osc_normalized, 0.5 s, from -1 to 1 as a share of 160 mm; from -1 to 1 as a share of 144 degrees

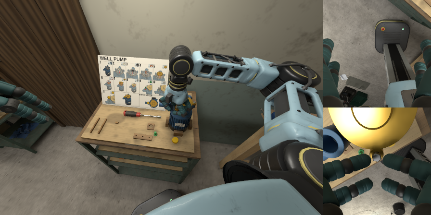R 389 -210 1010, 0 0 -100, -91 -41 0, 13, tips 19 -15 109, 19 14 109, -19 13 109, -19 -14 109. L 362 196 1205, 0 0 -100, 0 -100 0, 112, tips 19 66 131, 19 -66 131, -19 -66 131, -19 66 131. Base. Head -24 49. Camera 124 -32 1391, 60 -27 -75, -41 -91 0

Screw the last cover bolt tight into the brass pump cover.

[-0.002, -0.004, -0.001, 0.000, -0.001, 0.012, 0.77, 0.000, 0.000, 0.000, 0.000, 0.000, 0.000, 0.000, 0.000, 0.000, 0.000, 0.000, 0.000, 0.000, 0.000, 0.000, 0.000, 0.000, 0.000, -1.00, 0.000, 0.000, 0.000, 0.000, 0.000, 0.000, 0.000, 0.000, 0.000, 0.000, 0.000, 0.000, 0.000, 0.000, 0.000, 0.000, 0.000]
